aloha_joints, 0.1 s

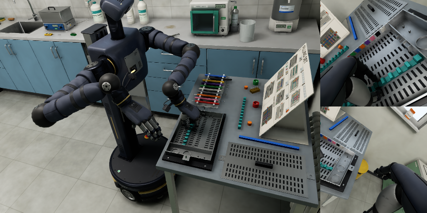R joints 102 87 -77 117 -97 80 -149, 460 -401 1082, 0 0 -100, 100 0 0, 96, tips 15 -12 123, 21 106 124, 4 106 125, -13 107 122, -28 104 102. L joints 86 -10 -93 76 56 -90 96, 518 -159 902, -10 -2 -99, -98 -16 10, 12, tips 15 -28 125, 15 -65 126, 6 -45 70, -10 -40 63, -22 -39 56. Torso joints 649. Base. Camera 913 -904 1707, -47 63 -61, 85 51 -13
[1.505, -0.171, -1.629, 1.325, 0.979, -1.566, 1.680, 0.12, 0.015, -0.028, 0.125, 0.015, -0.065, 0.126, 0.006, -0.045, 0.070, -0.010, -0.040, 0.063, -0.022, -0.039, 0.056, 1.774, 1.525, -1.345, 2.049, -1.689, 1.389, -2.608, 1.00, 0.015, -0.012, 0.123, 0.021, 0.106, 0.124, 0.004, 0.106, 0.125, -0.013, 0.107, 0.122, -0.028, 0.104, 0.102, 0.649, 0.000, 0.000, 0.000]

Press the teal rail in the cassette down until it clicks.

[1.506, -0.171, -1.628, 1.323, 0.979, -1.566, 1.678, 0.13, 0.015, -0.028, 0.124, 0.015, -0.064, 0.126, 0.006, -0.045, 0.071, -0.010, -0.040, 0.065, -0.021, -0.039, 0.058, 1.774, 1.525, -1.345, 2.049, -1.689, 1.389, -2.608, 1.00, 0.015, -0.012, 0.123, 0.021, 0.106, 0.124, 0.004, 0.106, 0.125, -0.013, 0.107, 0.122, -0.028, 0.104, 0.102, 0.649, 0.000, 0.000, 0.000]
